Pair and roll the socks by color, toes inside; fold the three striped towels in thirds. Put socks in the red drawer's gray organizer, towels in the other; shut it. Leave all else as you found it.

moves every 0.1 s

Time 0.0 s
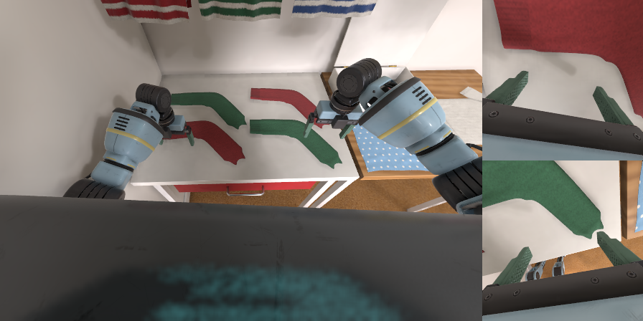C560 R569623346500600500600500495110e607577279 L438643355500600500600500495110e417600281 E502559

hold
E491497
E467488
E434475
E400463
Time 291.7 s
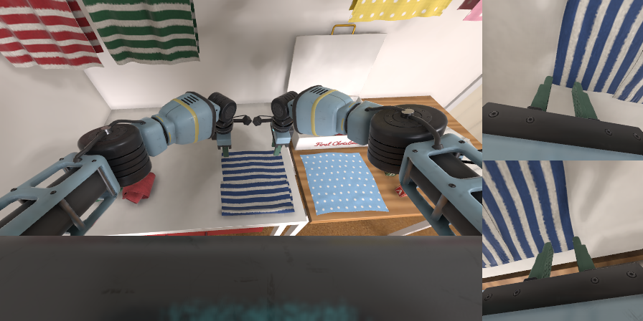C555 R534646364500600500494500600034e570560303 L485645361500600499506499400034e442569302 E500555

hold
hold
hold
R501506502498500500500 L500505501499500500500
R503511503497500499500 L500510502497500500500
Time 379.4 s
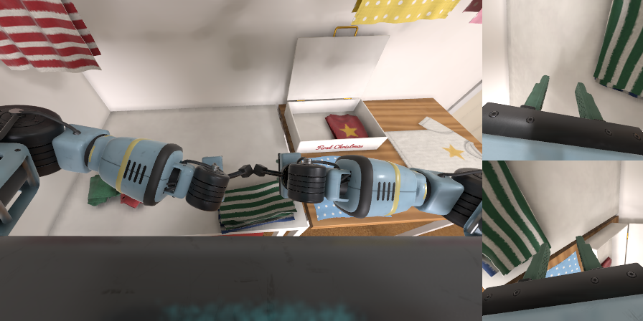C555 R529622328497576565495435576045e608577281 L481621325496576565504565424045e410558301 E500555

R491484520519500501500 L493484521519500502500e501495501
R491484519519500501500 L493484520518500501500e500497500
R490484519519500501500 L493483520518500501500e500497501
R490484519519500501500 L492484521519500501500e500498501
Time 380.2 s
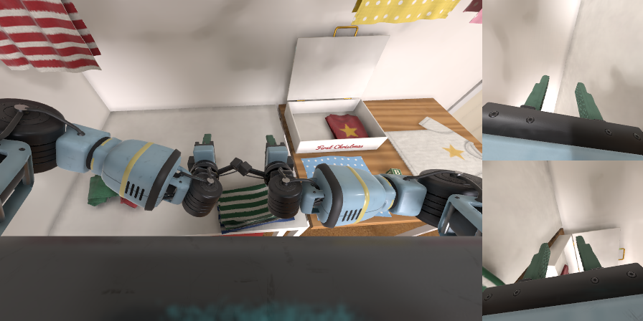C555 R520609342498531595497405531045e599582284 L474608343493530595501595470045e411555302 E500555

R488485511518502500500 L491484522518499502500e504498501
R488484511518502500500 L491484522518499502500
R488484510518502500500 L492485521518499502500e502505499
R488485509518502499500 L492485521518499503500e498513497
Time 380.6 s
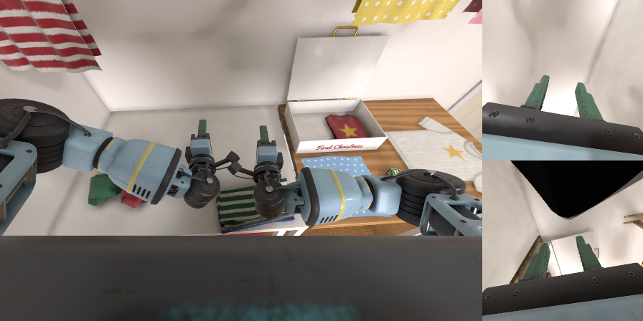C555 R515602347501504600497400504045e591585286 L470601353491504600499600496045e412556302 E500555

R488485509519502499500 L491484521518499503500e497515496
R488485509519503500500 L491485520518499502500e497515496
R488484509518502500500 L491484520518499502500e498515496
R488485509518502500500e479499507 L491485520518499502500e500515495
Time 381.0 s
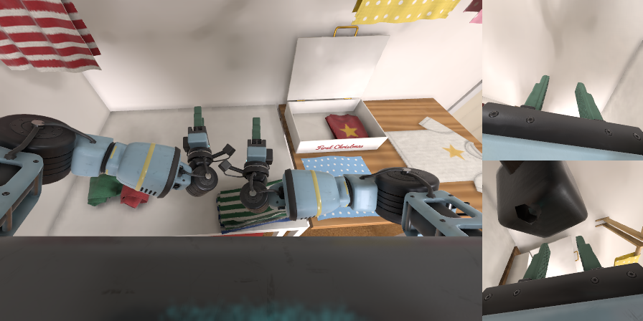C555 R510595350504477597496403477045e583587288 L467594362489477597496597523045e410562300 E500555

R488484509518502499500 L492484519518499502500e501515495
R488484508518502499500 L492484519518499502500e504515496
R488486507517502500500 L492486518517499502500e505516497
R488485507518502500500 L492485518518499502500e508514497
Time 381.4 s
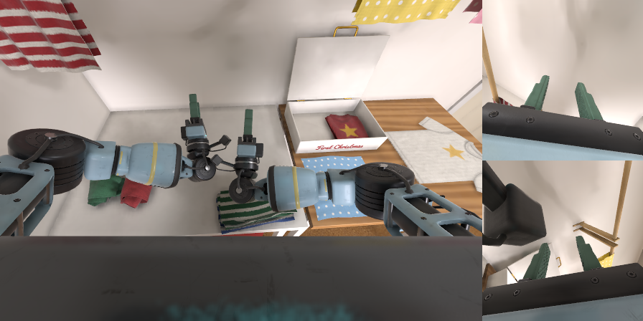C555 R504588354507452587495412452045e573586291 L463587370488451587493587548045e412568298 E500555

R488485507518502500500 L492485518518499502500
R489486506517502500500 L492486517516499502500
R493493503510502500500 L495492510510499501500
hold
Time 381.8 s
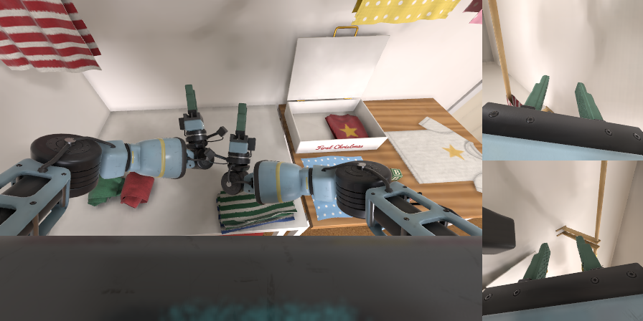C555 R500584356509435576493424436045e562586292 L461583376488435575490576564045e417572298 E500555

R500499500
hold
hold
L500501501e495508495
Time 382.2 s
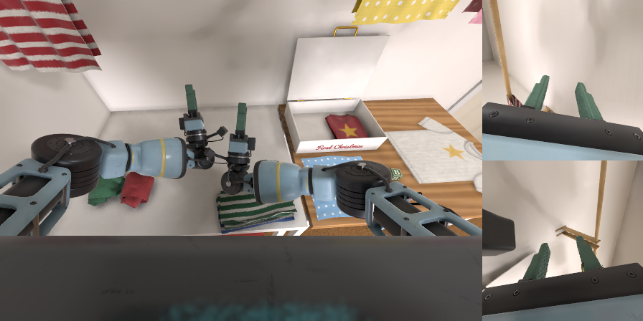C555 R500584356509436576493423436045e562586292 L461583376488435575490576564045e417572298 E500555

Le492517490
L500502499e492521487
Le493520487
Le495521486
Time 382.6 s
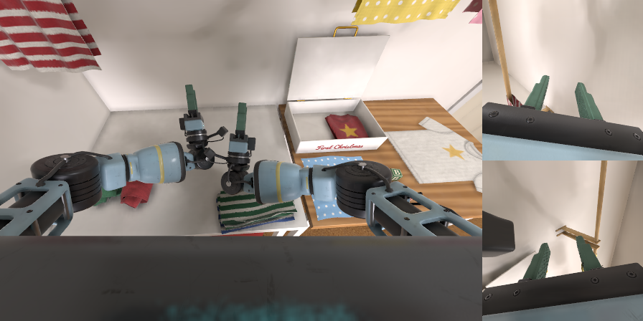C555 R500584356509436576493423436045e562586292 L461583376488435575490576564045e415580294 E500555

L500501500e496521485
R500500500 Le498520485
L500502500499500501500e500521485
Le501520485
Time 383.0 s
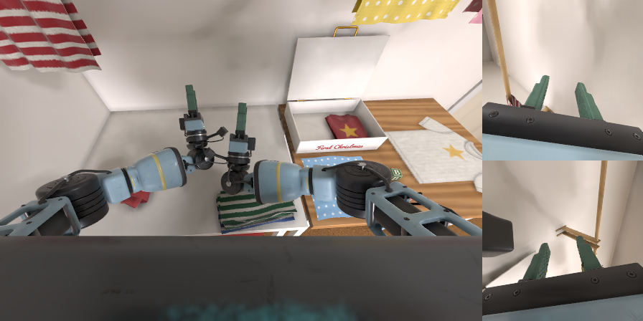C555 R500584356509436576493423436045e562586292 L461583376488435575490576564045e414589288 E500555

Le504520485
Le506520484
L501501500e508519484
Le509519485
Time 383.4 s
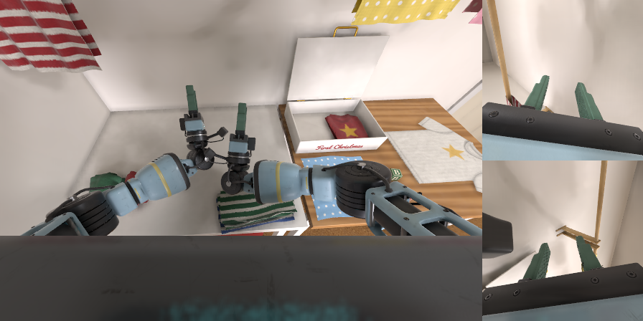C555 R500584356509436576493423436045e562586292 L461583376488435575490576564045e416598281 E500555

Le510518485
L500501499e512517484
Le513515484
L501502500e515515485
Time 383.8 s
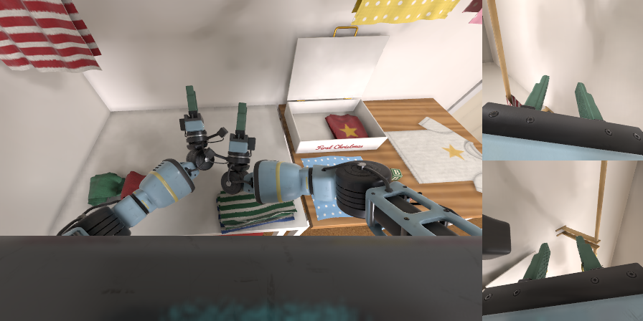C555 R500584356509436576493423436045e562586292 L461583376488435575489576564045e421605274 E500555

L501501500499501499500e516514486
L501501500e517513486
L500500500500500500500e519511487
Le520510488
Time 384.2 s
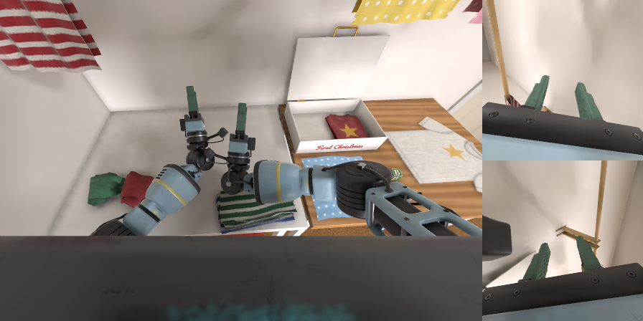C555 R500584356509436576493423436045e562586292 L461583376489435576490576564045e429610268 E500555

Le518508489
hold
hold
L500499500
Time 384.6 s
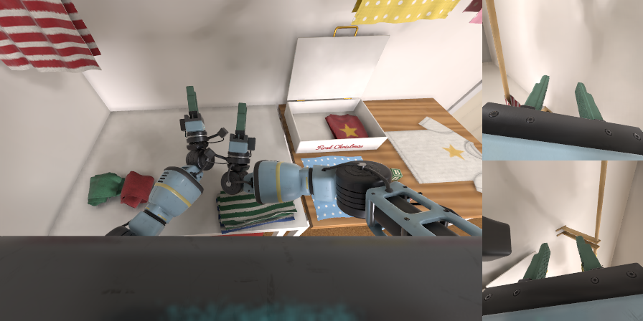C555 R500584356509436576493423436045e562586292 L461583376489435575490576564045e433613266 E500555

hold
hold
B500501502
B502502510
B505505524
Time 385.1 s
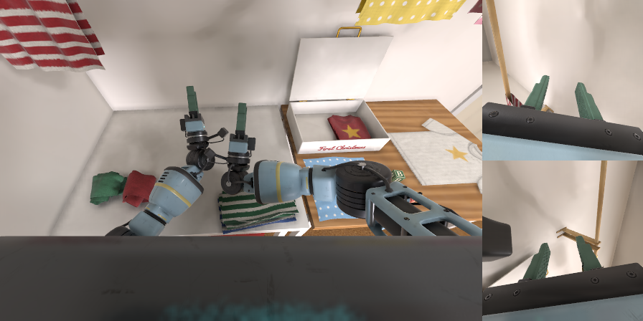C555 R500584356509436576493423436045e563586292 L461582376488435575490576564045e434612266 E500555

B508508539
B511511552
B513513562
B514515569
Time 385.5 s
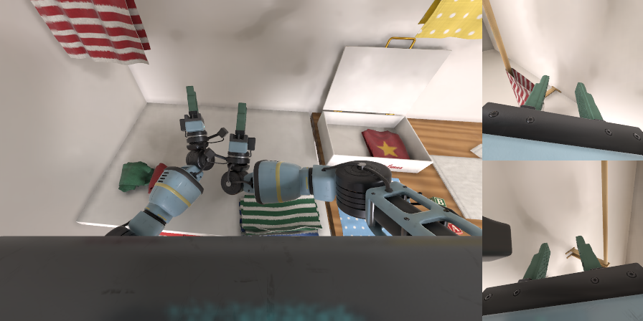C555 R500584356509436576493423436045e565586290 L461583376489435575490576564045e435612266 E500555

B514516572
B514516572
B513515569
B512514563
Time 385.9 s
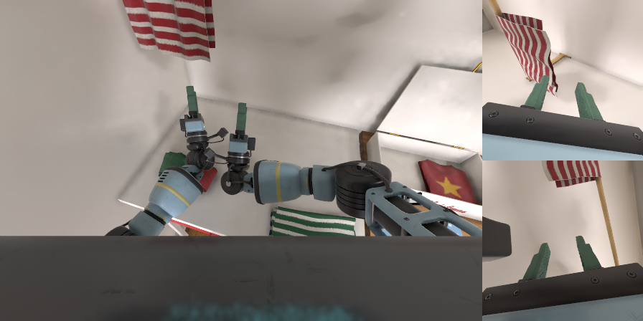C555 R500584356509436576493423436045e565586290 L461583376489435575490576564045e435612266 E500555

B510511554
B508508541
B506506526
B503503511
